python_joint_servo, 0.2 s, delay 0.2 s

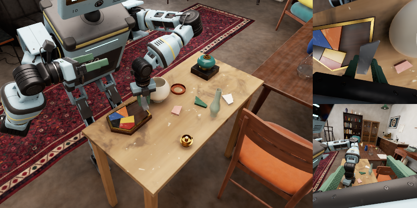R joints 90 40 -14 104 -56 73 -44, 470 -167 1260, 4 100 -7, 94 -2 34, 110. L joints 133 23 -112 119 -86 70 -105, 390 65 870, 0 0 -100, 32 95 0, 33. Torso joints 386. Base. Camera 1126 -442 1725, -56 45 -70, 62 78 0
right.servo_j([1.568, 0.694, -0.236, 1.821, -0.986, 1.275, -0.774])
right.gripper.move(0.110)
left.servo_j([2.313, 0.393, -1.953, 2.084, -1.506, 1.217, -1.828])
left.gripper.move(0.033)
torso.move(0.386)
base.move(0.000, 0.000, 0.000)

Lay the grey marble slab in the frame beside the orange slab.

left.servo_j([2.240, 0.229, -1.956, 2.098, -1.592, 1.190, -1.754])
left.gripper.move(0.000)
